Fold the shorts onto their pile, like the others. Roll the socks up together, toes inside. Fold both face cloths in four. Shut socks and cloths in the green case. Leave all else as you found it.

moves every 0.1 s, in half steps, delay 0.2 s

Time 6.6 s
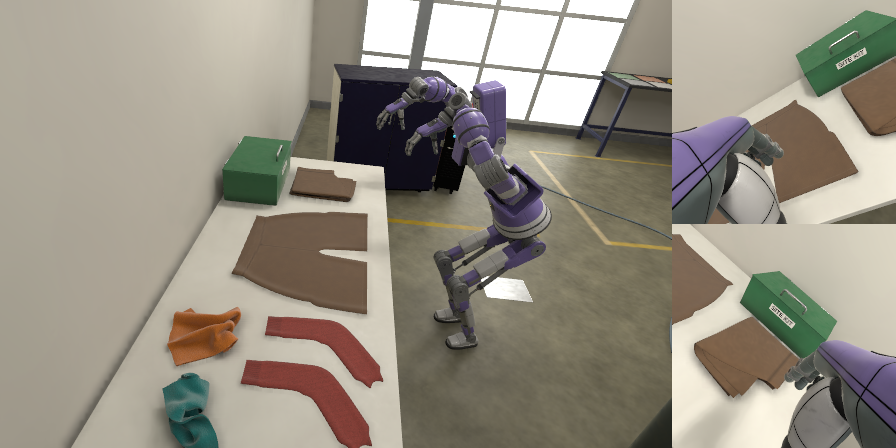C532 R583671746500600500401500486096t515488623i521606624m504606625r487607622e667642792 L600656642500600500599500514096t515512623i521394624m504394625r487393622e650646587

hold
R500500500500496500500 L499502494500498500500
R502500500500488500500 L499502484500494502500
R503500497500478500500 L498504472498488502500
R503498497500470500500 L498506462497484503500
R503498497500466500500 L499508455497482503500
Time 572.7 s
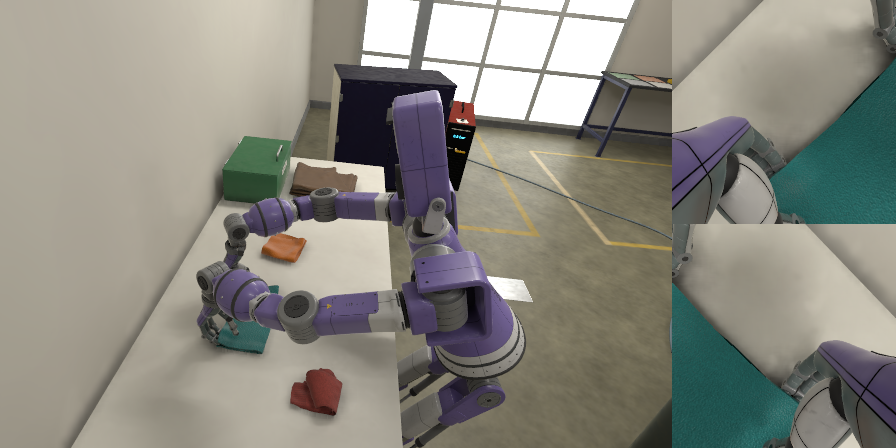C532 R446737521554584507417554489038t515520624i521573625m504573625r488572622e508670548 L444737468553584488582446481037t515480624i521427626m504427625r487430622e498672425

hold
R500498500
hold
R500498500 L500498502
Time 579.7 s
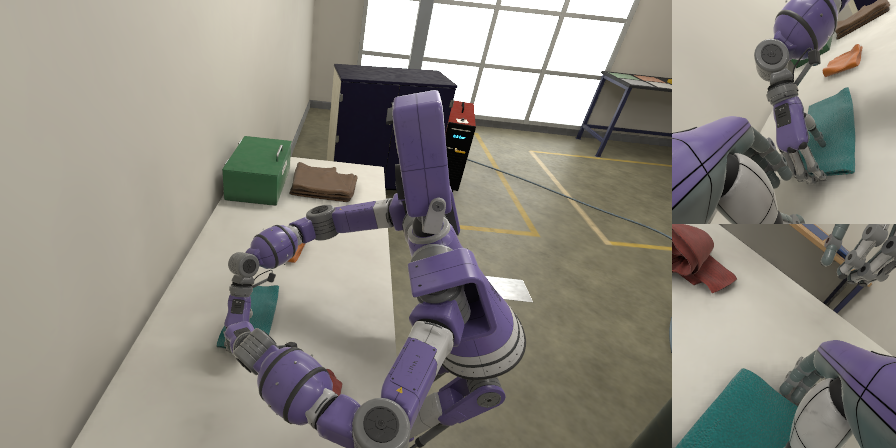C532 R455740466501600505495505400064t515507624i521586625m504586625r488586622e507679536 L464710429490598518545521413037t515479624i521427626m504427625r487427622e536665354

R500506500
R500508500
R500508500
R500508500
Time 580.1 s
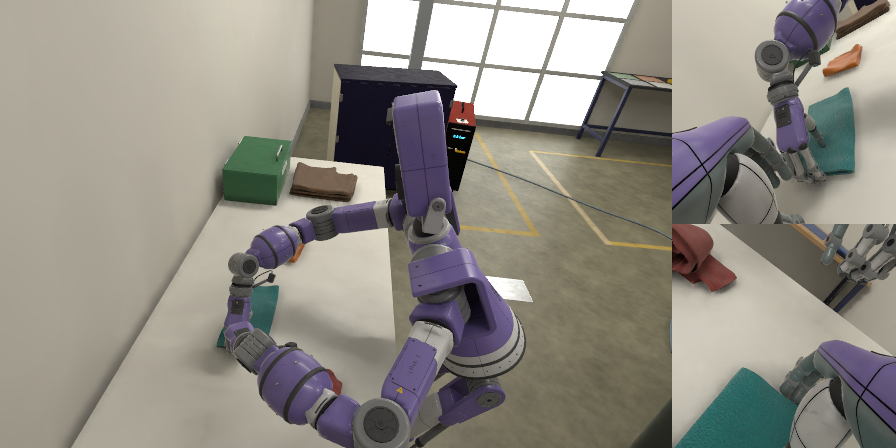C532 R455741466501600505495505400064t515507624i521586625m504586625r488586622e507679536 L464710429490598518545521413037t515479624i521427626m504427625r487427622e536665354

Rt500501500
R500508502
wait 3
Rt500506500i500495500m500495500r500495500
R501508504
R501508506i500495500m500495500r500495500
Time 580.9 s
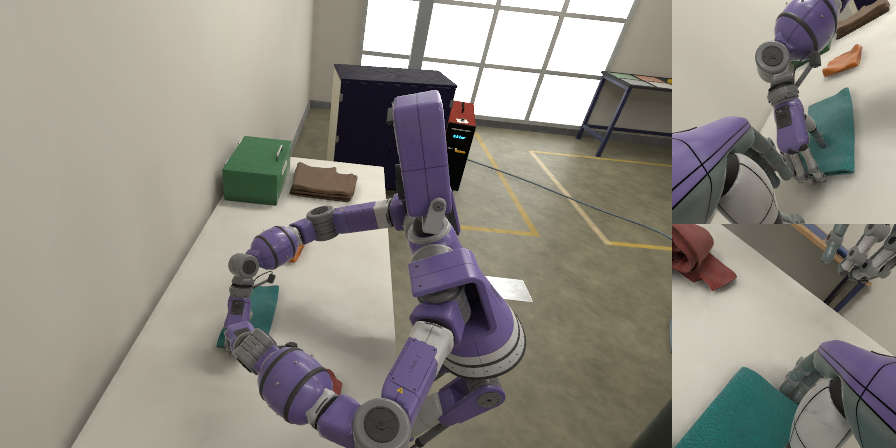C532 R455741466500600505495505400064t515507624i521586625m504586625r488586622e507680535 L464710429490598518545521413037t515479624i521427626m504427625r487427622e536665354

R502508508502498500500t500506500i500495500m500495500r500495500
R502508508i500495500m500495500r500495500
R500508510t500505500i500495500m500495500r500495500
R500508510502500500500t500505500i500495500m500495500r500495500
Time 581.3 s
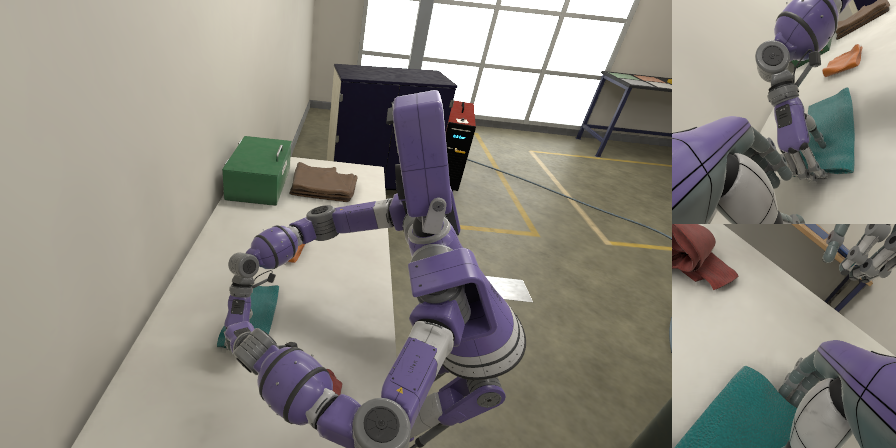C532 R455741467500600506495506400055t515511624i521582625m504579625r488579622e507680536 L464710429490598518545521413037t515479624i521427626m504427625r487427622e536665354

R500508510t500505500i500495500m500495500r500494500
R500508510t500505500i500495500m500495500r500494500
R500508510502500500500i500495500m500495500r500494500
R502508510504500499500t500504500i500495500m500495500r500494500
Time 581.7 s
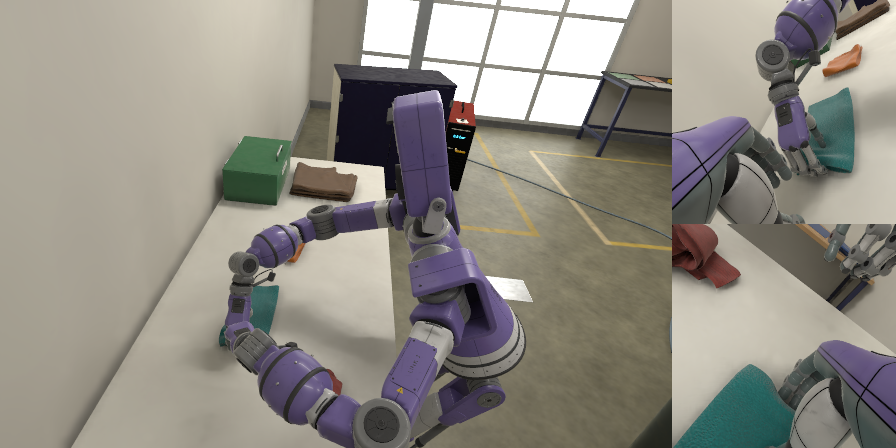C532 R455741468500600507496507400045t515515624i521578625m504573625r488572622e507679536 L464710429490598518545521413037t515479624i521427626m504427625r487427622e536665354

R502508510t500504500i500495500m500495500r500494500
R500508510504500499500t500504500i500495500m500495500r500494500
R500508510506500499500t500504500i500495500m500495500r500494500
R500508510t500504501i500495500m500495500r500494499
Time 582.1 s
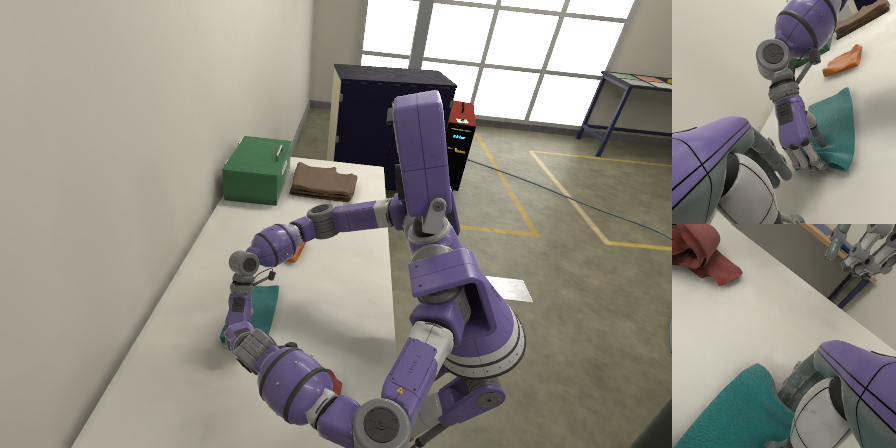C532 R455741469500600508496508400035t515520624i521573625m504567625r488565622e507679537 L464710429490598518545521413037t515479624i521427626m504427625r487427622e536665354

R502508510506500501500i500495500m500495500r500494499
R501508512t499504500i500495500m500494500r500494500
R501510512506500499500t499505500i500495500m500494500r500495500
R500508510t499506500i500495500m500493499r500495500
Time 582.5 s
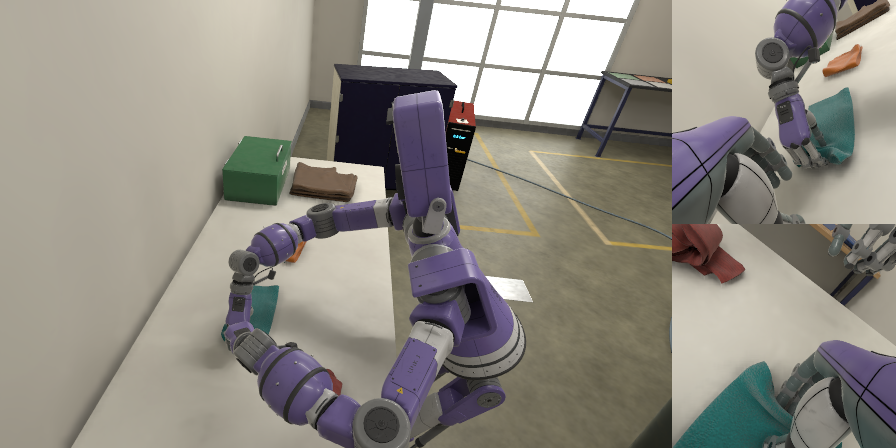C532 R455741471500599511496511401026t516524625i521568625m504562626r488558622e507678537 L464710429490598518545521413037t515479624i521427626m504427625r487427622e536665354

R501508506504500499500i500495500m500493499r500494500
Rt499506500i500494500m500493499r500494500
R501508504t499501500i500494500m500493499r500494499
Ri500493500m500492499
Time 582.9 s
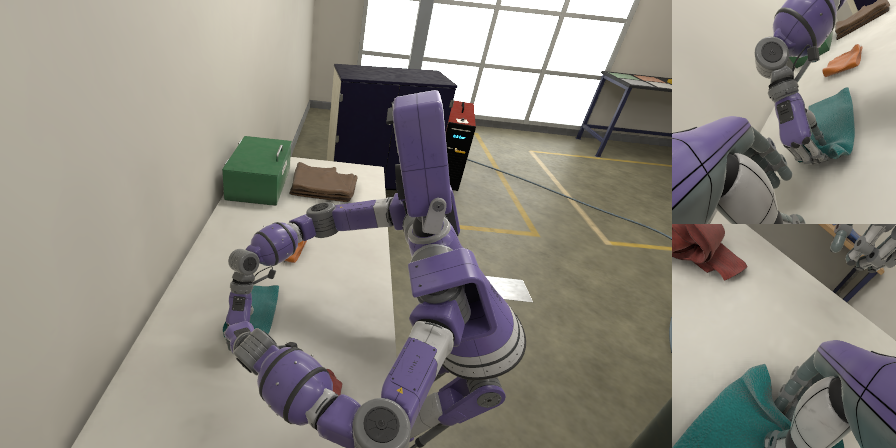C532 R455741472501599513495513401017t516528625i521562626m504557626r487552622e507678537 L464710429490598518545521413037t515479624i521427626m504427625r487427622e536665354

Ri500492499m501492498
Ri500492499m501492498
Ri500492499m501496498
Ri500492498
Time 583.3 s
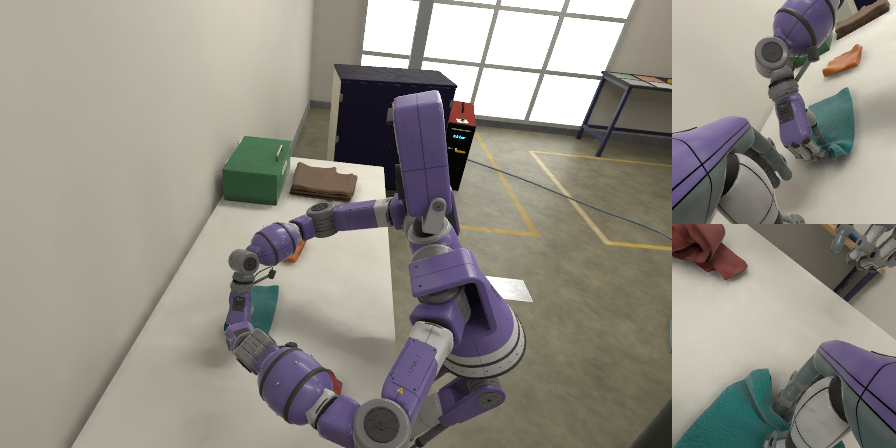C532 R455741472501599514496514401013t516526625i521556626m504552627r487547621e507678537 L464710429490598518545521413037t515479624i521427626m504427625r487427622e536665354

Rt499506499i500494498m500496498
Rt501520495i499490496m500492497
Rt502533488i498483492m501489494
Rt504541482i497477488m502487492
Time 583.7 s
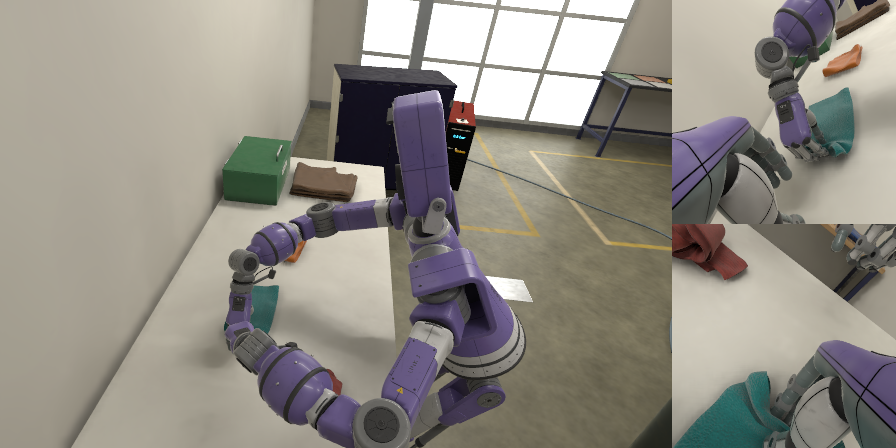C532 R455741472501599514495514401011t516526625i522553626m504551626r487547621e507678537 L464710429490598518545521413037t515479624i521427626m504427625r487427622e536665354

Ri499477489
Rm502487493
Rt504538483
Ri498476488
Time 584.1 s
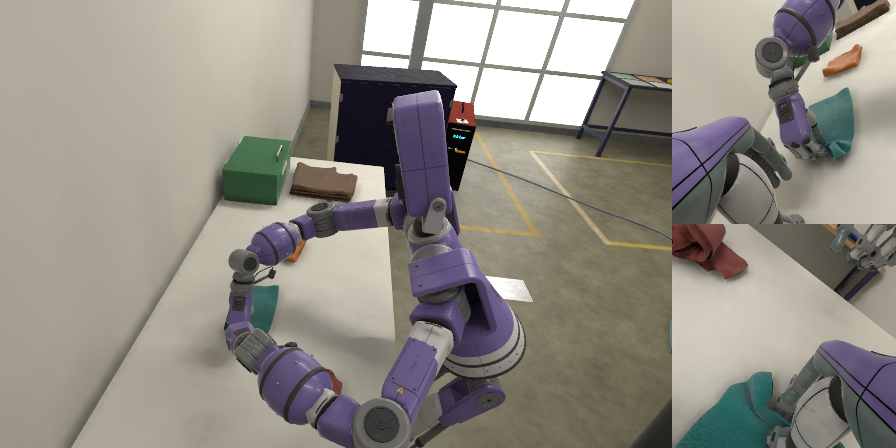C532 R455741472501599514495514401005t516531624i520552626m502549625r487547621e507678538 L464710429490598518545521413037t515479624i521427626m504427625r487427622e536665354

R500502502m502486493
R500496502498500500500
R501486504494500499500
R502476508492500500500t503538483i497475488
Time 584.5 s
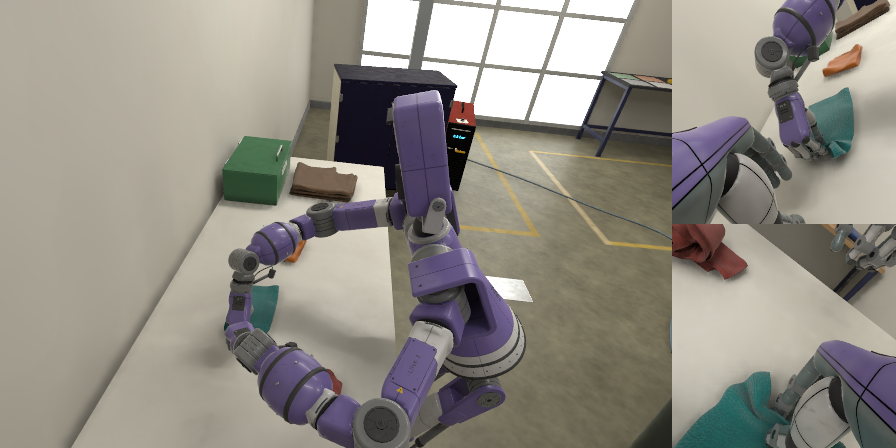C532 R455740472501599514495514401005t516531624i522552626m504550626r487547621e507678538 L464710429490598518545521413037t515479624i521427626m504427625r487427622e536665354

R500470510490500500500
R500470510490500500500
R501472512490500500500t504538482i497474487
R501472514488500501500
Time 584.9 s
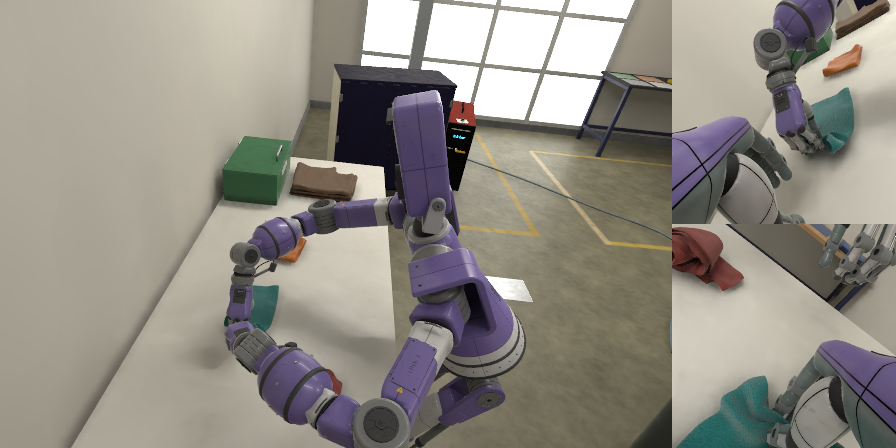C532 R455736474500600507495507400004t516532624i521553626m503550627r487547621e508677541 L464710429490598518545521413037t515479624i521427626m504427625r487427622e536665354

R500474518488500501500
R500476520488500501500
R501478522488500501500
R503480524488500501500
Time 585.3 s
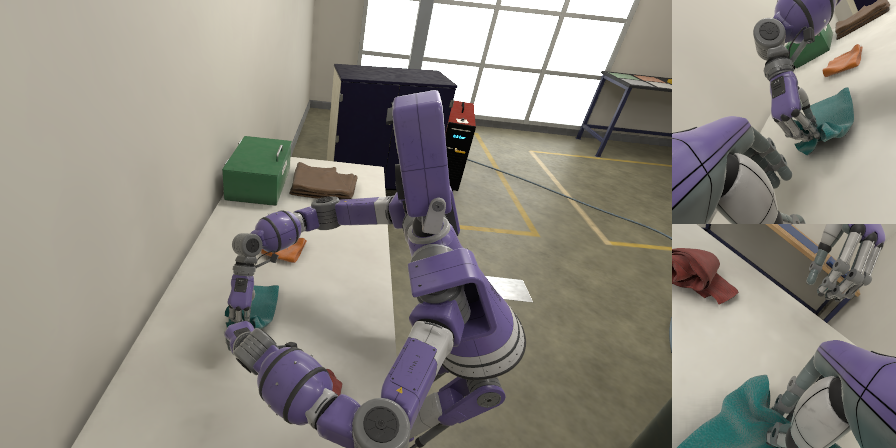C532 R455730476500600499495499400004t516532624i522553626m503550627r487547621e510677547 L464710429490598518545521413037t515479624i521427626m504427625r487427622e536665354

R501482526485500499500
R502484528485500499500
R502484528486500501500
R502486528486500501500
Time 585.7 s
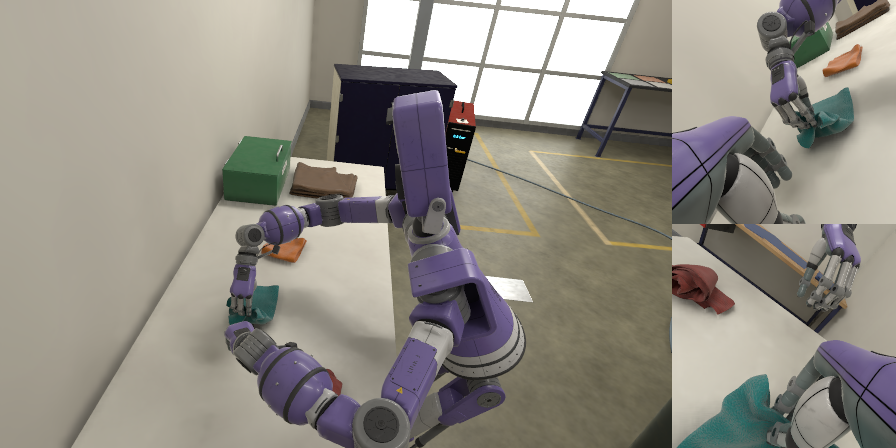C532 R456726481499599489495489401004t516533624i522553626m503551627r487547621e513677552 L464710429490598518545521413037t515479624i521427626m504427625r487427622e536665354

R500488529486500501500
R501492526488500501500e512500520
R502496520492500500500
R501496514494500499500
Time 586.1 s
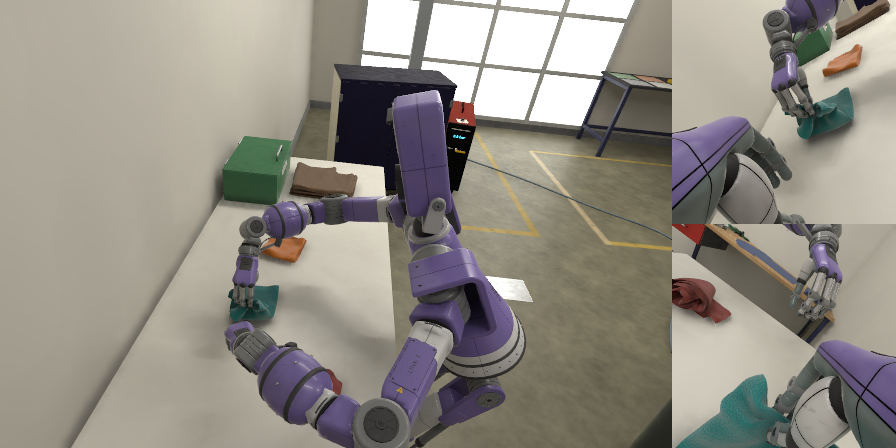C532 R456723487499598480496480402004t516533624i522553626m503551628r487547621e517679557 L464710429490598518545521413037t515479624i521427626m504427625r487427622e536665354

R500500508496500499500
hold
hold
hold
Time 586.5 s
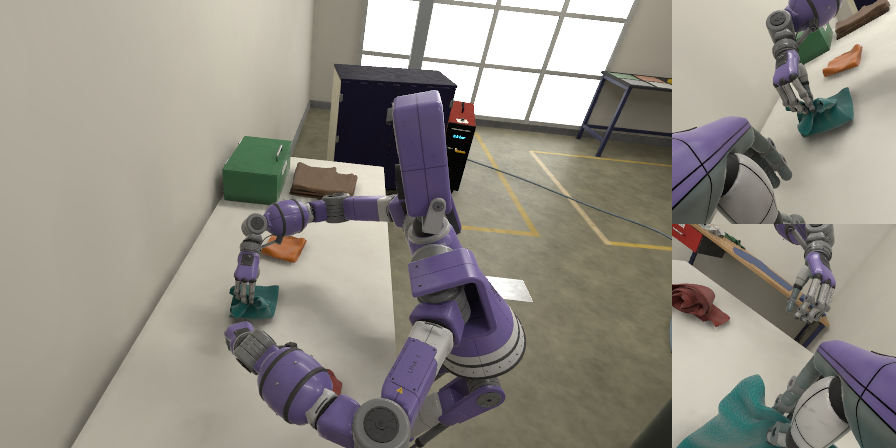C532 R456722489499597476495476403004t516533624i522553627m503551628r487547621e518679560 L464710429490598518545521413037t515479624i521427626m504427625r487427622e536665354

hold
R502500508498500500500
R501502516496500501500
R501504524492500500500
R502506528492500500500
R503508532490500500500
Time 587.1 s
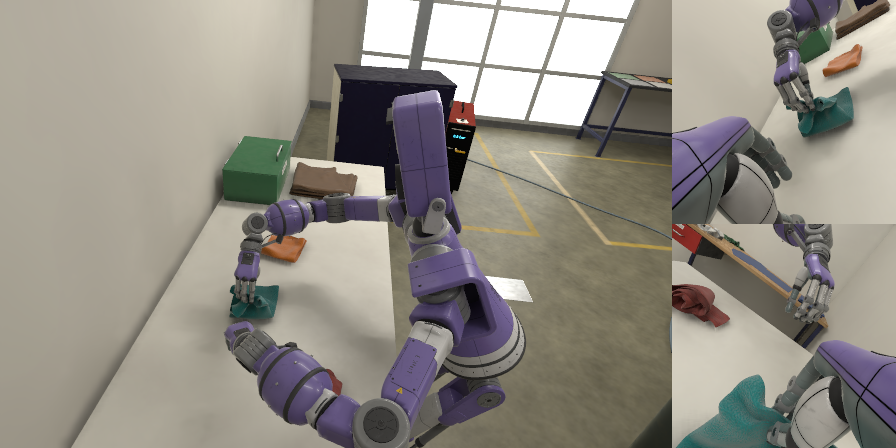C532 R456722491498597475495475403004t516533624i522553627m503551628r487547621e519679561 L464710429490598518545521413037t515479624i521427626m504427625r487427622e536665354

R503510532490500500500
R502512530490500500500
R502514530492500500500
R502516528494500501500
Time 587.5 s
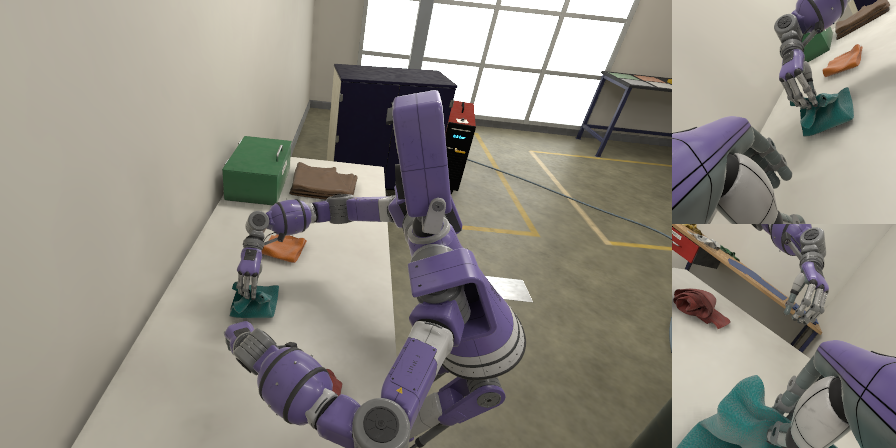C532 R457724497499595468495468405004t516534624i522553627m503551628r487547621e522682563 L464710429490598518545521413037t515479624i521427626m504427625r487427622e536665354

R501518526494500501500
R501520524492500500500
R501522522494500499500
R500524520496500499500
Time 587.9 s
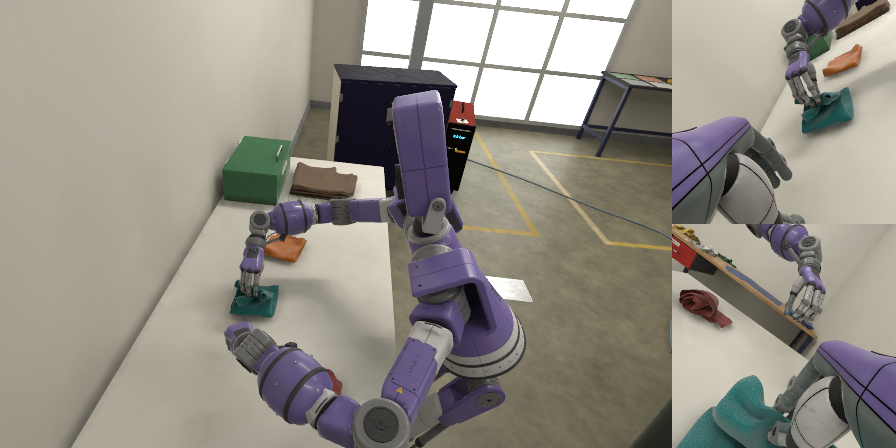C532 R457727503498593463496463407004t516534624i522554627m503551628r487547621e525684564 L464710429490598518545521413037t515479624i521427626m504427625r487427622e536665354

R500524520
R501522516498500500500
R501520514
R500516510
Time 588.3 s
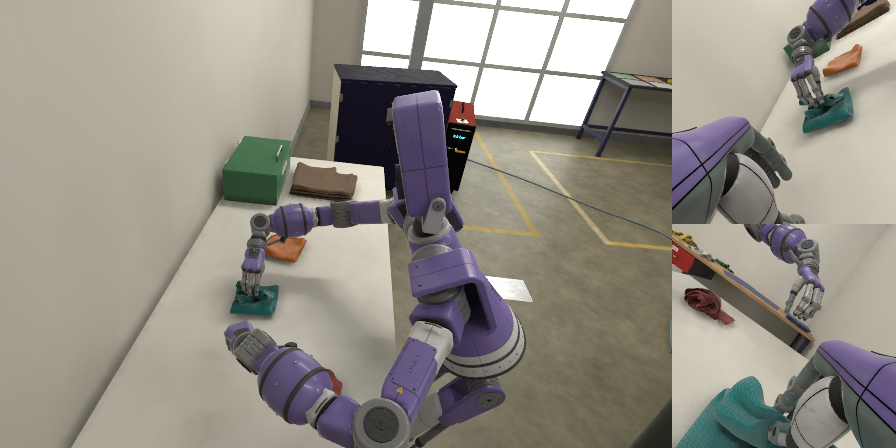C532 R457731507498591460495460409003t516534624i522554627m503551628r487547621e526686563 L464710429490598518545521413037t515479624i521427626m504427625r487427622e536665354

R499512506
R500508502
hold
hold
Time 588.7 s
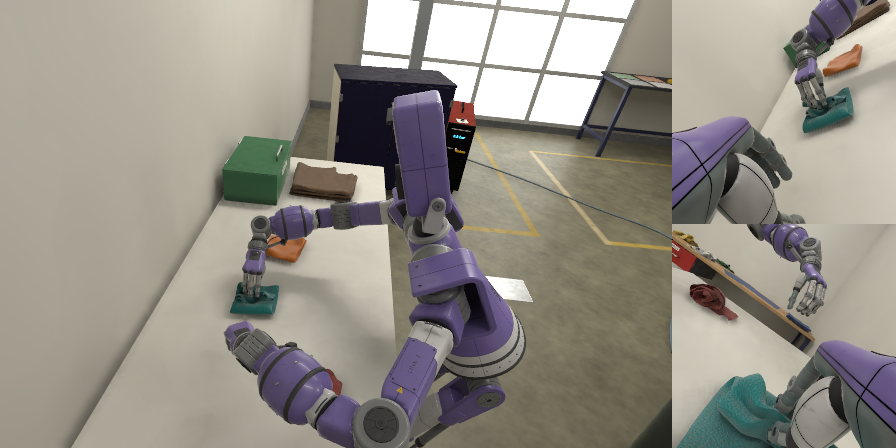C532 R457735509498591459496459409003t516534624i522554627m503551628r487547621e526687563 L464710429490598518545521413037t515479624i521427626m504427625r487427622e536665354

hold
R500500500502500500500t503531487i497478490m502489493r500504501
R500500502504500499500t500511496i499501499m500508499r499516503
Rt499485501i499521500m500525499r499531502
R500500502504500499500t498474501i499527498m499531499r500530500
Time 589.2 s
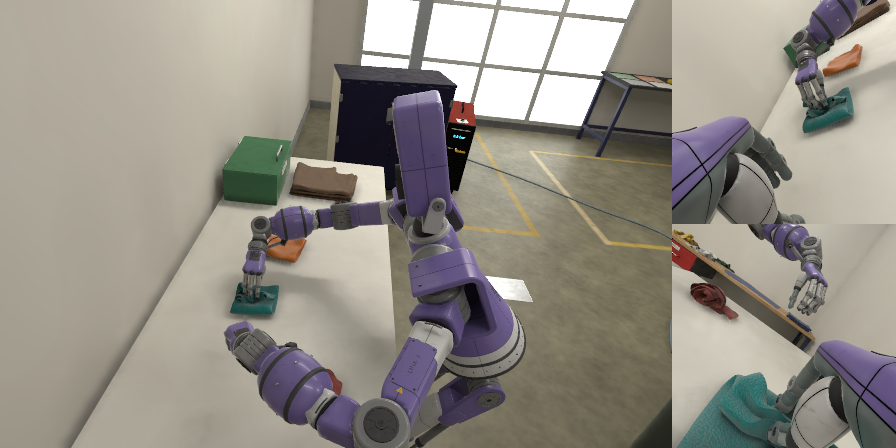C532 R457735509498591460496460409004t516534624i522554627m504552628r487548621e526687563 L464710429490598518545521413037t515479624i521427626m504427625r487427622e536665354

R500498502504500501500t499471500i499525497m500523497r502520498
R498498502504500501500t500484500i500513498m500510498r501510498
R500498502504500499500t500496500i500504500
R500498502504500499500
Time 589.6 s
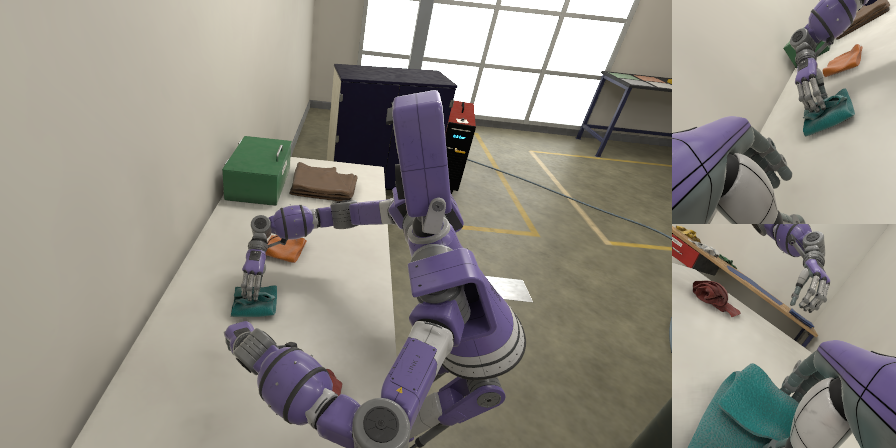C532 R457735510498593462495462407054t515513625i521581626m504582626r487581623e526687563 L464710429490598518545521413037t515479624i521427626m504427625r487427622e536665354

Rt500502500i500499500
R498500502504500499500i500499500e497490505
R500500502504500499500
R500498502504500501500
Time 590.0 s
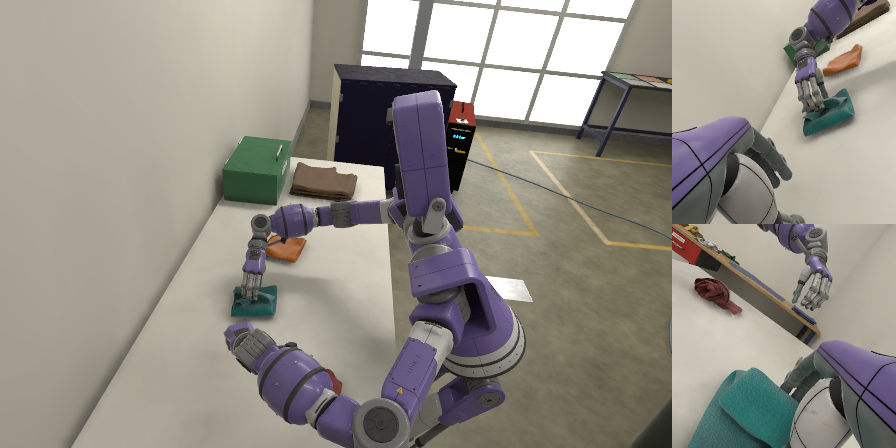C532 R457735510498594465495465407061t515509625i521585625m504585625r487585622e526686564 L464710429490598518545521413037t515479624i521427626m504427625r487427622e536665354

R500498502504500501500
R500498502504500499500
R500500502504500499500
R500500502
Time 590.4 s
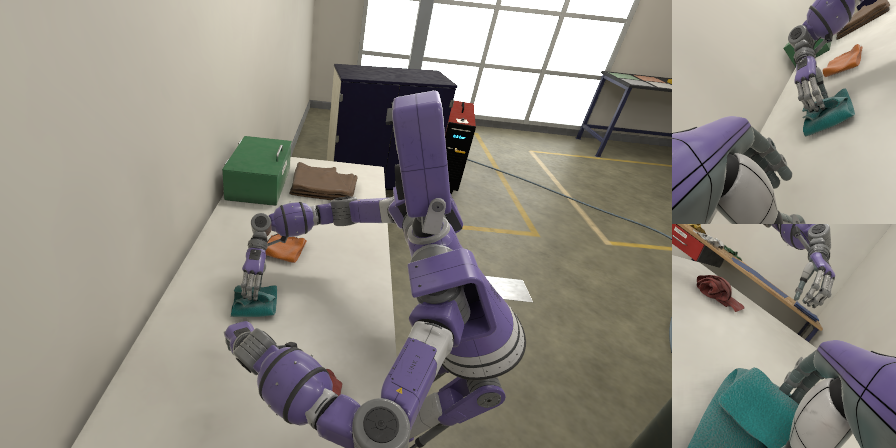C532 R457735511498595468495468405060t515509624i521584625m504585625r487585622e526685565 L464710429490598518545521413037t515479624i521427626m504427625r487427622e536665354

R498498502504500499500
R498498502504500499500
R500498502504500501500
hold
